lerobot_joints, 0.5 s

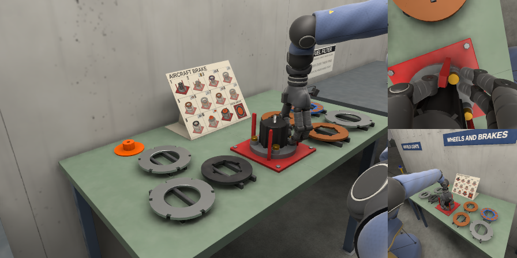R joints 37 138 -40 128 -72 33 -25, 276 -700 62, 0 0 -100, -60 80 0, 24, tips 0 -24 176, 15 23 178, -15 23 178. Torso joints 304. Base. Camera 244 291 513, 34 -85 -41, -94 -35 -4
{"j1.pos": 36.9, "j2.pos": 138.4, "j3.pos": -39.5, "j4.pos": 127.6, "j5.pos": -71.8, "j6.pos": 33.1, "j7.pos": -24.8, "grip.pos": 16, "thumb_x.pos": 0.0, "thumb_y.pos": -24.0, "thumb_z.pos": 176.4, "index_x.pos": 15.2, "index_y.pos": 23.3, "index_z.pos": 177.6, "middle_x.pos": -15.2, "middle_y.pos": 22.6, "middle_z.pos": 177.6, "t1.pos": 304.3, "forward.pos": 0.0, "left.pos": 0.0, "turn_left.pos": 0.0}

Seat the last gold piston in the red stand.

{"j1.pos": 37.0, "j2.pos": 138.4, "j3.pos": -39.6, "j4.pos": 127.6, "j5.pos": -71.7, "j6.pos": 33.0, "j7.pos": -24.8, "grip.pos": 9, "thumb_x.pos": 0.0, "thumb_y.pos": -20.3, "thumb_z.pos": 176.7, "index_x.pos": 15.2, "index_y.pos": 15.5, "index_z.pos": 178.1, "middle_x.pos": -15.2, "middle_y.pos": 14.5, "middle_z.pos": 178.2, "t1.pos": 304.3, "forward.pos": 0.0, "left.pos": 0.0, "turn_left.pos": 0.0}
